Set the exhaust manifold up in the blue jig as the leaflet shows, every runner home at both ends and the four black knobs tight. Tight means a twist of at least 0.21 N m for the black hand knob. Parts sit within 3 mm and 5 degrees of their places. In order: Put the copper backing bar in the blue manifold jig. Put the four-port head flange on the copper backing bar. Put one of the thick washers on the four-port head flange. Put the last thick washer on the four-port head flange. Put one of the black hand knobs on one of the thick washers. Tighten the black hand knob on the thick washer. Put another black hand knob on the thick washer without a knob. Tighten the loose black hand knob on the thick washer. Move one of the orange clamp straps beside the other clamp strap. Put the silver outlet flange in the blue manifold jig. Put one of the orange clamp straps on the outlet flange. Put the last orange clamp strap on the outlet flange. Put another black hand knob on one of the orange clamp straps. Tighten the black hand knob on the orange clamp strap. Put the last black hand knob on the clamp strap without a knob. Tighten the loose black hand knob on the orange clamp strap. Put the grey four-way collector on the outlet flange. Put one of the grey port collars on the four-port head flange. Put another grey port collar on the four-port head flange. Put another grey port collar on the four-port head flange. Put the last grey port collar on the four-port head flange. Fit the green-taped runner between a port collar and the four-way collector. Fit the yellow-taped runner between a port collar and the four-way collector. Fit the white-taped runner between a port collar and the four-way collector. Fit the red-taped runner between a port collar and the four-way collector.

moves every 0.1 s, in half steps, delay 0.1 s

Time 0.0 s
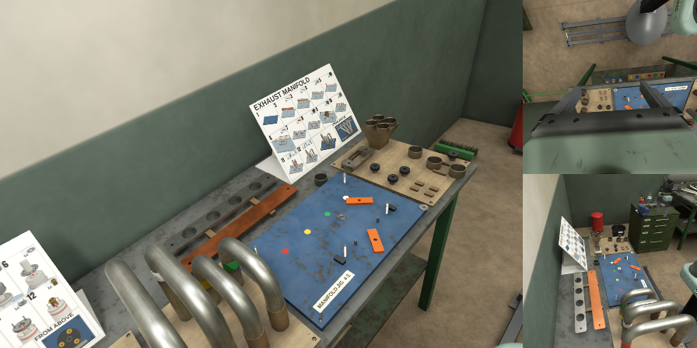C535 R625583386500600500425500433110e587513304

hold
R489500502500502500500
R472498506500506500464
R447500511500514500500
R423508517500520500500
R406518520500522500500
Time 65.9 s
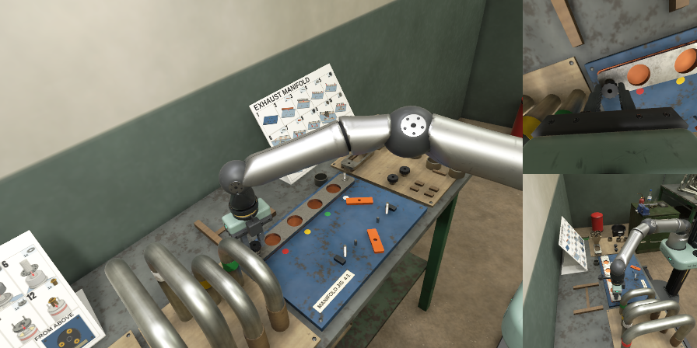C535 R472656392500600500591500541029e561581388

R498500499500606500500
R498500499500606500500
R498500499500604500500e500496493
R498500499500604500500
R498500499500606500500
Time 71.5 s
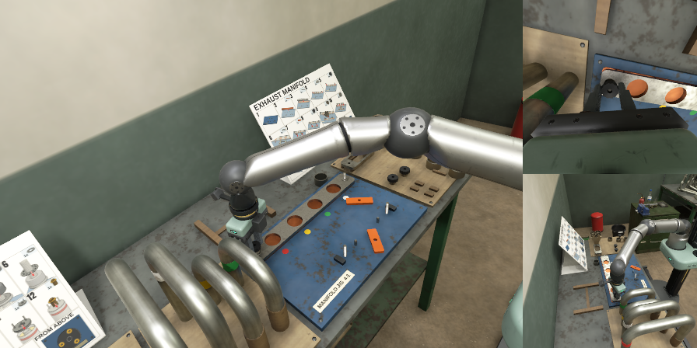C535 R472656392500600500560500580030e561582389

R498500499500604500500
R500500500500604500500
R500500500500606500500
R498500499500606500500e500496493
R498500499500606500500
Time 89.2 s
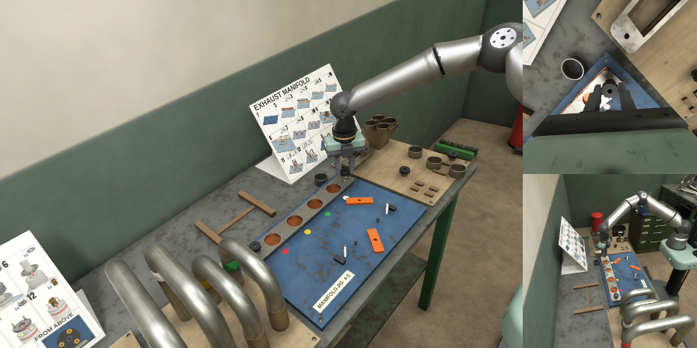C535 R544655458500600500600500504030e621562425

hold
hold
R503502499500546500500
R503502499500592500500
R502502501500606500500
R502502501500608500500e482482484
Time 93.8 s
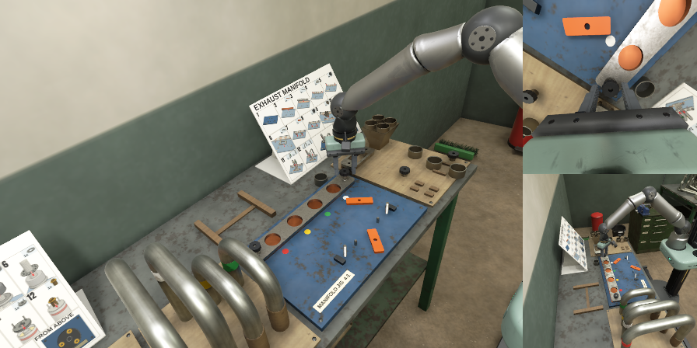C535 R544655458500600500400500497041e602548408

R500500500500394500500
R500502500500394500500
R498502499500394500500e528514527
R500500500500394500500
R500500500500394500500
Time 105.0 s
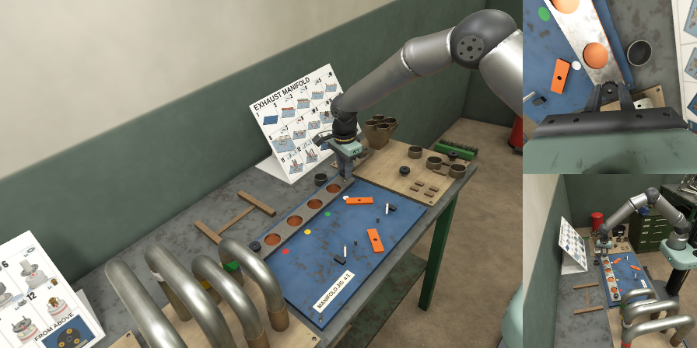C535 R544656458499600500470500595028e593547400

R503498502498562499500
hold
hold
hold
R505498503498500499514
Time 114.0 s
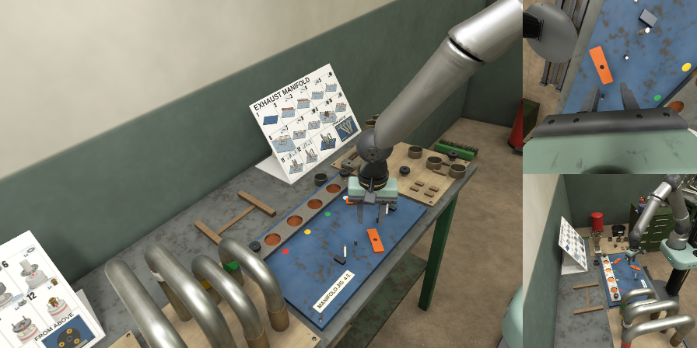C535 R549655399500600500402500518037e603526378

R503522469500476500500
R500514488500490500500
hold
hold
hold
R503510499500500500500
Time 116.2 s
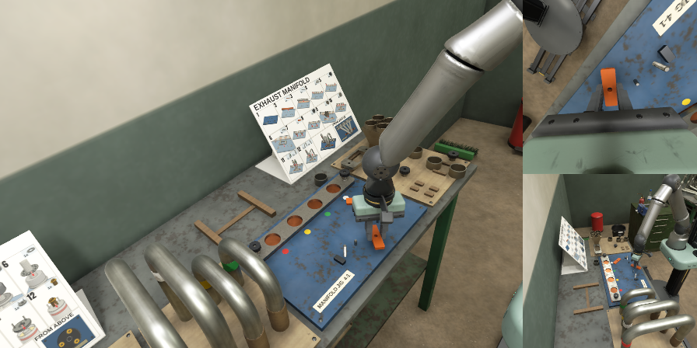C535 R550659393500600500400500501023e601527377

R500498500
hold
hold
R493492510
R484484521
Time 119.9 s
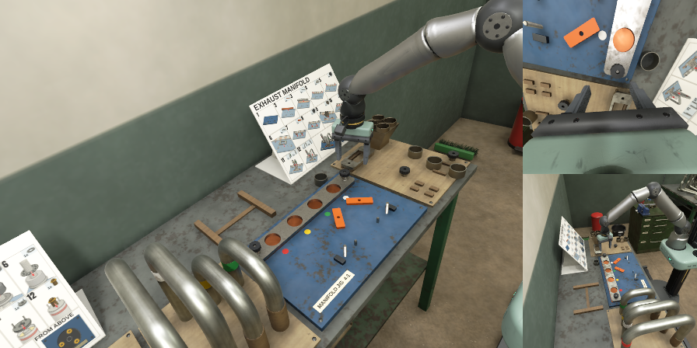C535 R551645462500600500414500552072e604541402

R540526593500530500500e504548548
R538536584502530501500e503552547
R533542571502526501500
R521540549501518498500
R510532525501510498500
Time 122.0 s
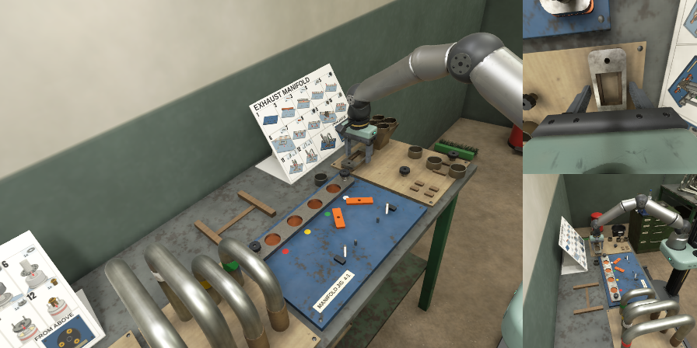C535 R562663487500600500432500574057e603562419

R500500500500500500490
R500494500500500500490
R500484500500500500490
R500474500
R500472500
R500476500
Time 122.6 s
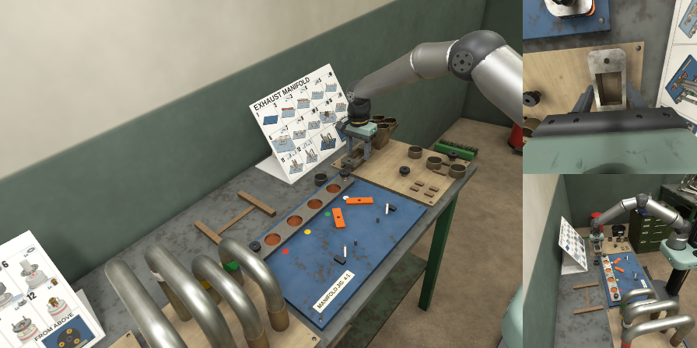C535 R562660487500600500432500574057e604561418

R500486500
hold
hold
R499486490
R495472478
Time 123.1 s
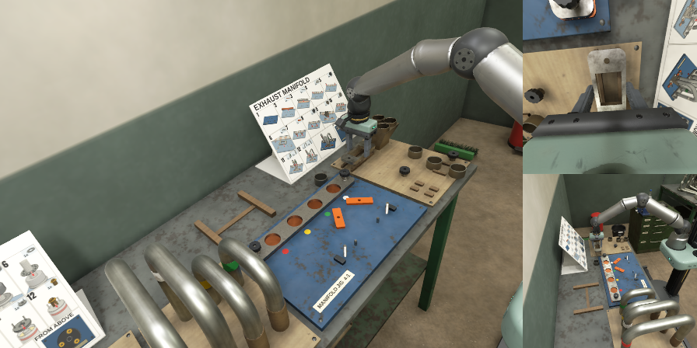C535 R562657487500600500432500574057e604560418

R491456459
R490448439
R488448423
R486454415
R483464408
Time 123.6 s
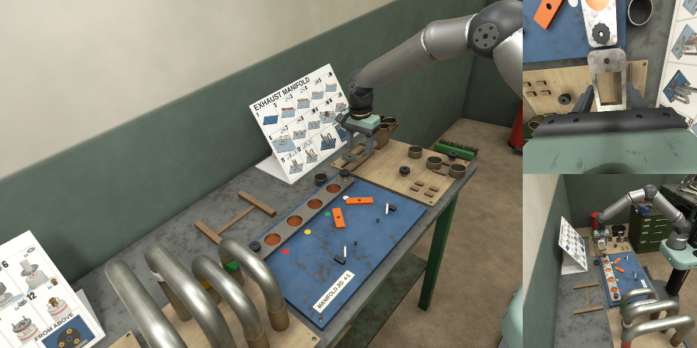C535 R559646472500600500432500574057e605546408

R484470404
R482478403e508454448
R482486403
R483494401
R483500401
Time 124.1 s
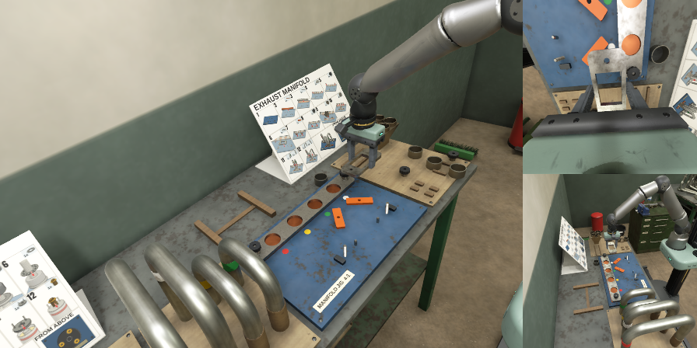C535 R554640445500600500432500574057e606532392

R483506401
R484512404
R483520405
R483528408
R484538414
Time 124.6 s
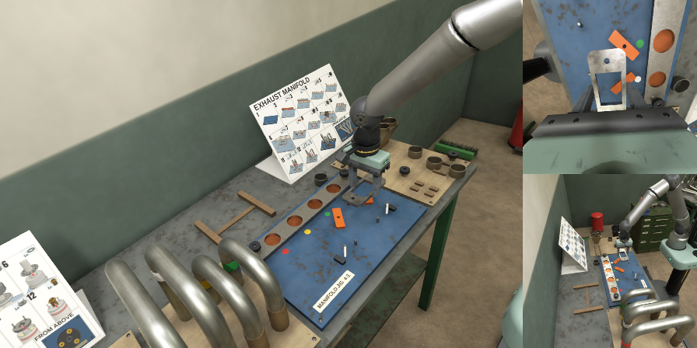C535 R549644418500600500432500574057e605526379

R487546420
R490544439
R493536460
R497528479
R500522493
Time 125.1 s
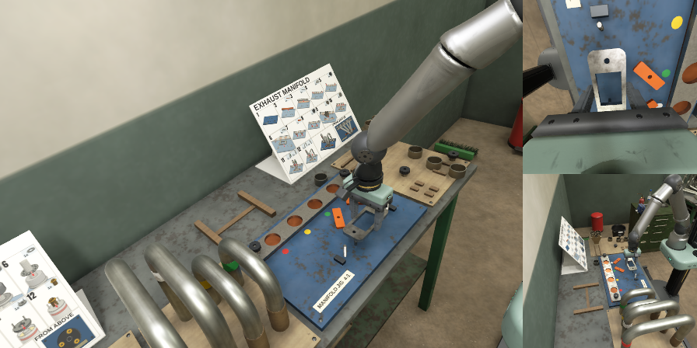C535 R546656401500600500432500574057e598527375

R500510500
hold
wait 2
R503498499500502500500
R504500498
R504504498
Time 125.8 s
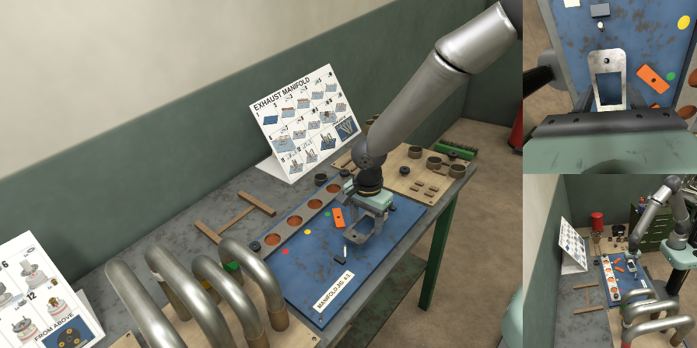C535 R546658401500600500433500574057e597529375

R501510498
R500518500
R500520500e491512513
R500518500
R500510500
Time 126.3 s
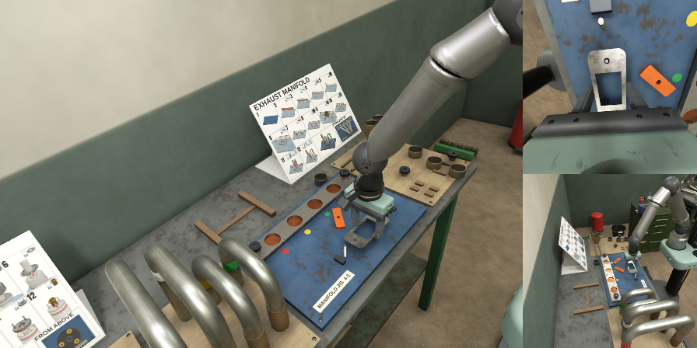C535 R547662401500600500433500574057e595530377

hold
hold
R500502500500500500514
R500502500500500500511
hold
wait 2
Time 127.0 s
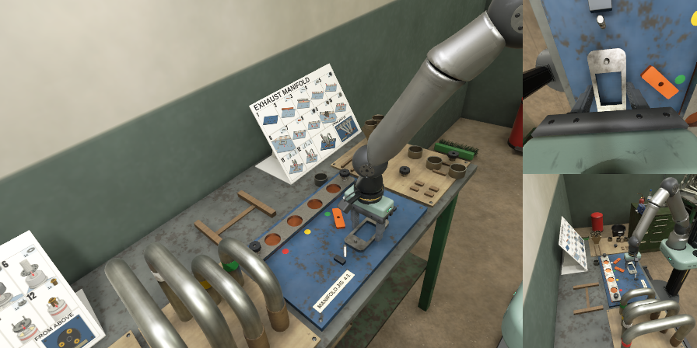C535 R547664401500600500433500574068e594531378

R500500500
R500496500
R500482500
R498466503500496500469
R486462515500478500500
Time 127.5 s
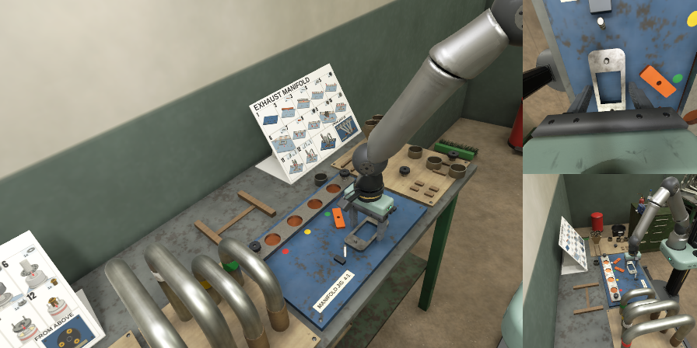C535 R546661401500600500432500574068e595531377

R470466531500454500500
R458478542500436500500
R451490549500428500500
R450504551500428500500
R455514547500434500500
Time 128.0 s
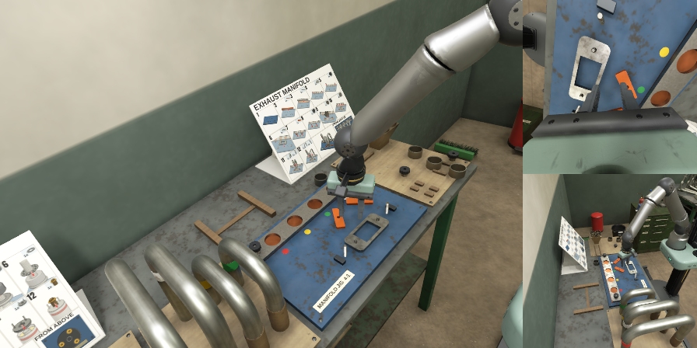C535 R536655411500600500405500530037e596532383

R469520533500454500500
R485522516500474500500
R495514504
hold
hold
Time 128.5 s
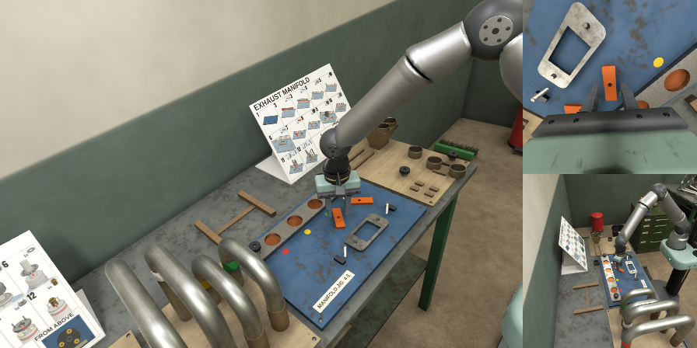C535 R531659417500600500400500500037e593540391

R500510500
R498518499
R498520499
R500518500e498508511
R500510500502500501500
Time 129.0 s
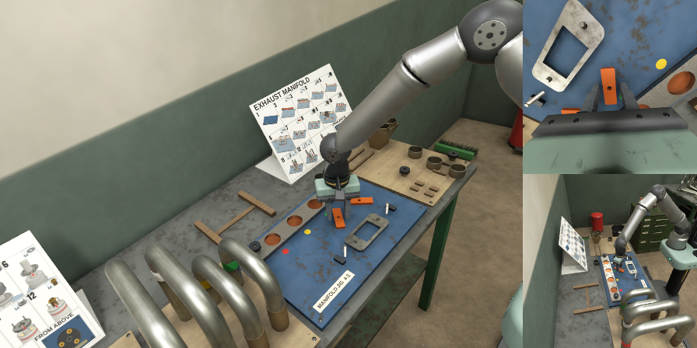C535 R531663417500600500400500500037e591541392

hold
hold
hold
R500500500500500500462
hold
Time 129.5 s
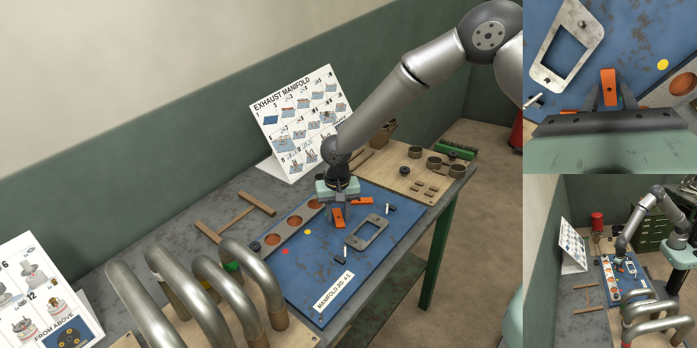C535 R531664417500600500400500500035e591542393

hold
hold
R500494500
R500484500
R500476500
R500474500
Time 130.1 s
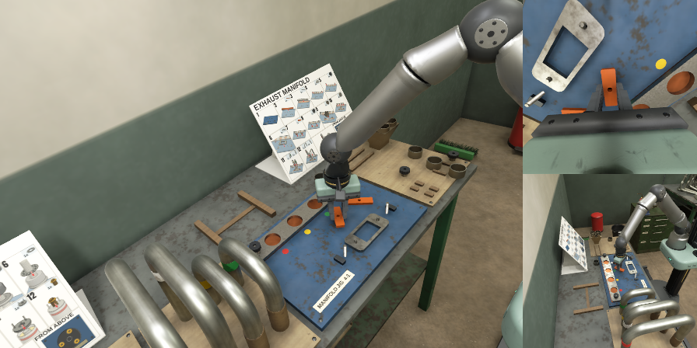C535 R531661417500600501400500500023e592541392

R500480500
hold
hold
hold
R500486486500512500500
R499474468500528500500
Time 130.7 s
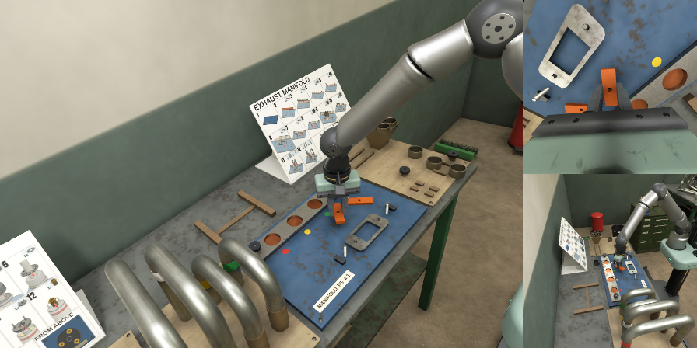C535 R531658417500600500400500500023e593539391

R498464441500544500500
R496460421498558499500
R495466404498566499500
R494478399500568500500
R496496411500560500500
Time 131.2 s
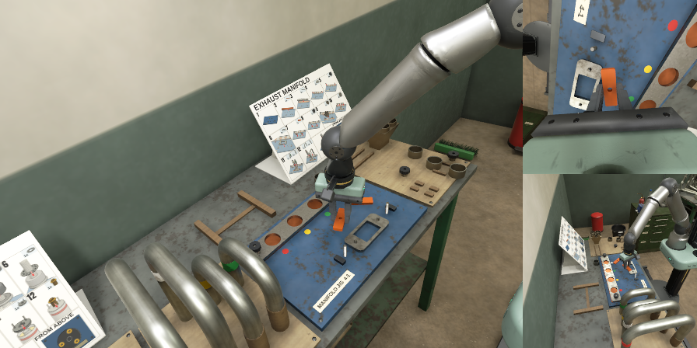C535 R530649399500600500410500544023e594531377

R498510434500546500500
R500520464498528499500
R500520486
R499512497499502502500
R500504500
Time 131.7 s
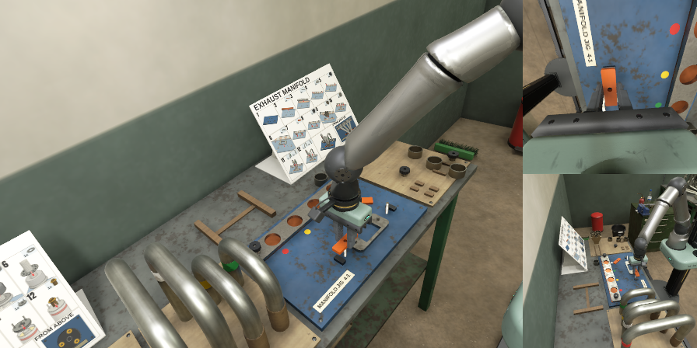C535 R529652384500600500432501573023e591529367

hold
hold
R497500501
R497502501501498498500
R499508502
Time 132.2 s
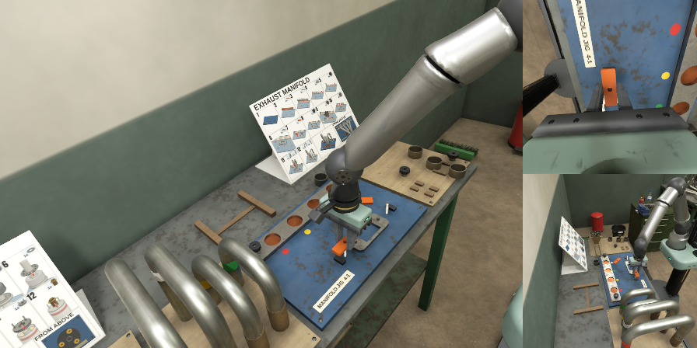C535 R529653384500600500432500573023e590530368

R500516500
R500530500e487514513
R500540500
R502532501
R500516500
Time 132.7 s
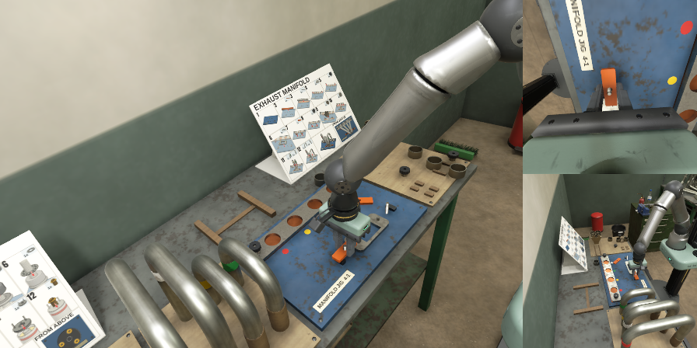C535 R529660384500600500432500573023e587533370

hold
hold
R500502500500500500515
R500502500500500500511
hold
hold
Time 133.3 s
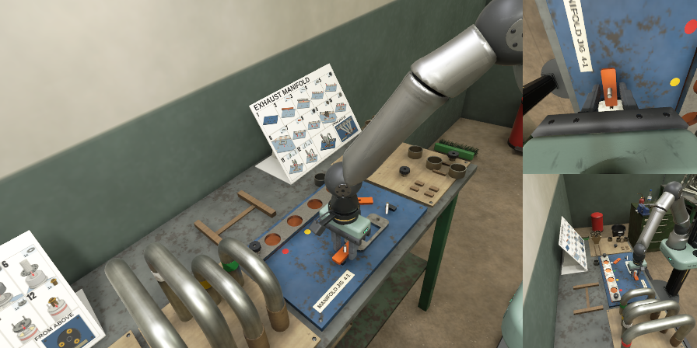C535 R529661384500600500432500573034e586534370

R500490500
R500476500
R502462504500504500500
R505454510500508500500
R511454526500516500504
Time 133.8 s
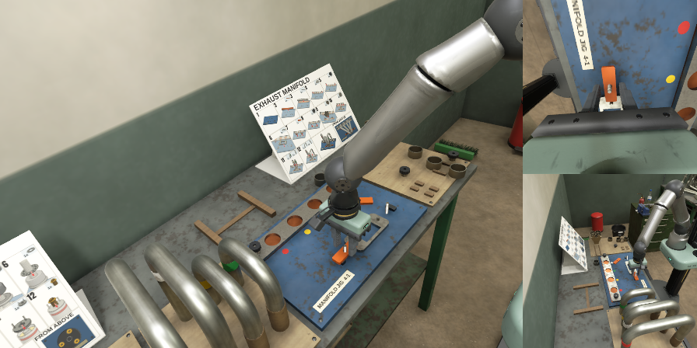C535 R529656385500600500432500574034e588531369

R519460548500526500500
R525470564500534500500
R530480572500536500500
R531488573500536500500
R531496573500536500500
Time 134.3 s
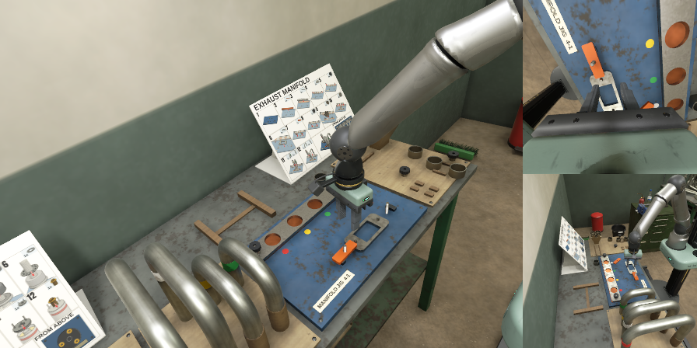C535 R534647398500600500453500588038e596527370

R530504575500536500500
R530510575500536500500
R530516572500536500500
R529524569500536500500e496518536
R527532565501534498500e492522538
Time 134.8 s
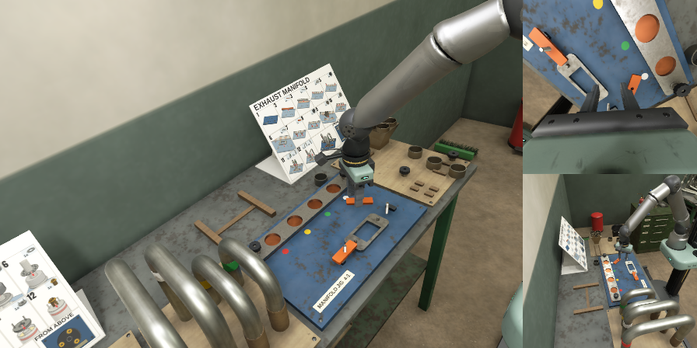C535 R543648419500600500486500599038e597529377

R524538559503532499500
R516538541502526501500
R509532523500516500500
R505522510
R501510503500502500500
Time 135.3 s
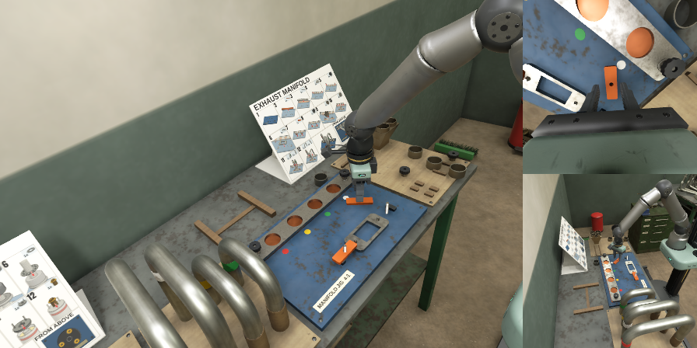C535 R549658432500600500513500599038e594535385

hold
hold
R503510499
R504520498
R503522499
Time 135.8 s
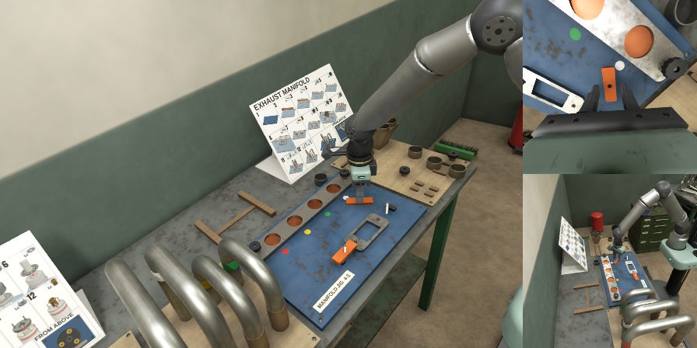C535 R549660432500600500514500599038e593536386

R500518500
R500510500
R500504500
hold
R500500500500500500462
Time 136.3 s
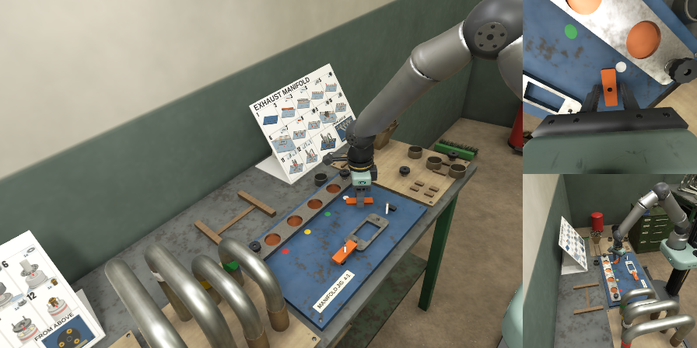C535 R549664432500600500514500599038e591538388

hold
hold
hold
R500494500
R500482500
R500474500
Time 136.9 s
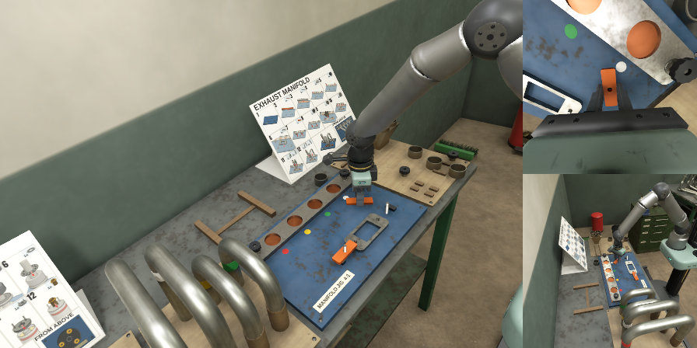C535 R549663432500600500514500599023e591538387

R500474500
R500482500
R500492500
hold
hold
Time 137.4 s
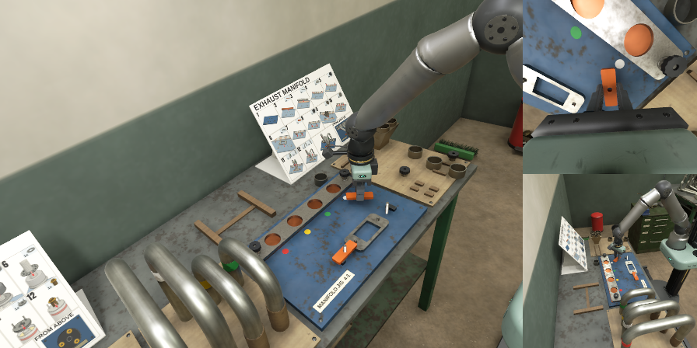C535 R549658432500600500514500599023e593536385

R505492496500492500500
R511486490500480500500
R519478481500466500500
R528474475500452500500
R535472468500442500500
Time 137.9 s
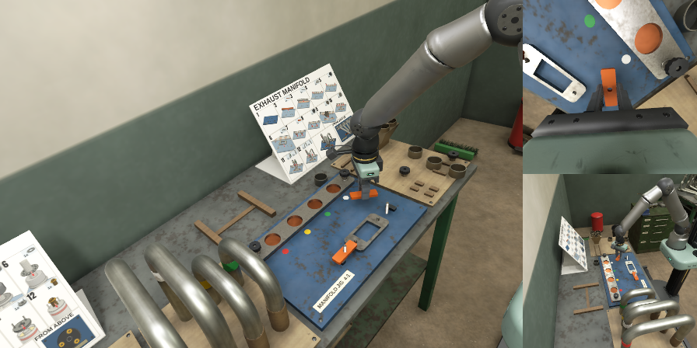C535 R552655429500600500494500600023e597533384

R539474466500438500500
R538480463500440500500
R538486463498442499500
R531498470498452499500
R522508481500468500500
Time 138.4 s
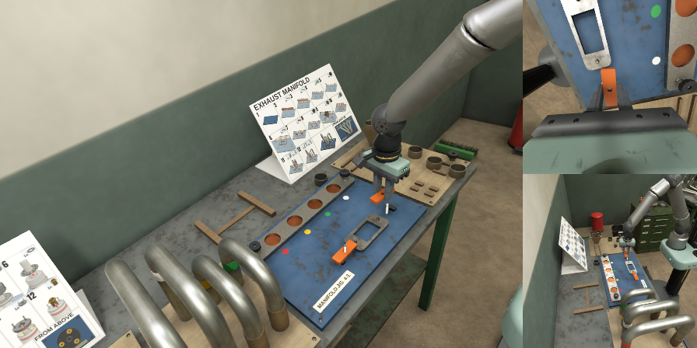C535 R563649419500600500441500581023e608524379

R511514490500484500500
R502516497e500506514
R500512500e501506513
Re500502504
R500498500500500500500
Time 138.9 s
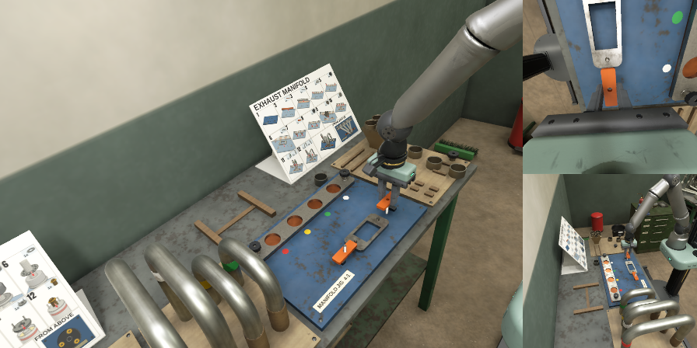C535 R565653417500600500433500574023e610524381

hold
hold
R500500500
R500502500500498500500
R500508500
R500514500
